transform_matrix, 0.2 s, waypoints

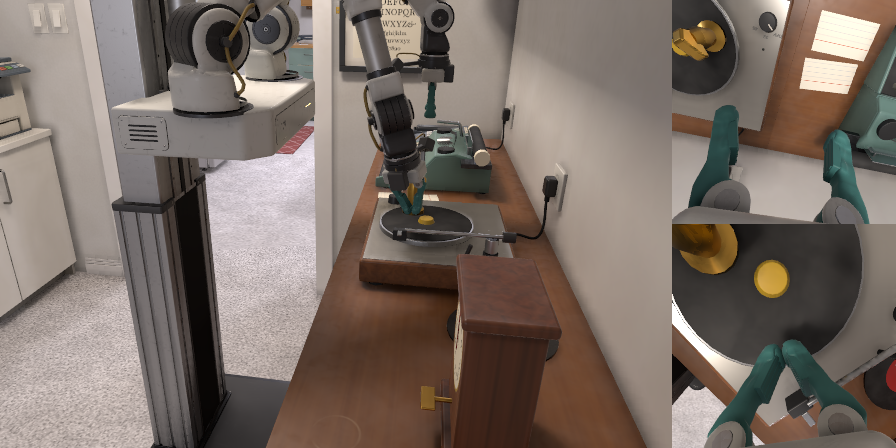R 390 -19 124, 24 14 -96, 93 -31 19, 0. L 413 222 271, 0 0 -100, 0 100 0, 72. Camera 404 -990 502, -16 90 -40, 99 17 0
right matrix: 0.268 0.934 0.238 0.390 0.941 -0.306 0.141 -0.019 0.205 0.186 -0.961 0.124; gripper: 0.000
left matrix: -1.000 0.001 0.001 0.413 0.001 1.000 -0.001 0.222 -0.001 -0.001 -1.000 0.271; gripper: 0.072

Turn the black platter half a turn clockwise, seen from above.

right matrix: 0.225 0.949 0.222 0.392 0.957 -0.258 0.134 -0.027 0.185 0.182 -0.966 0.103
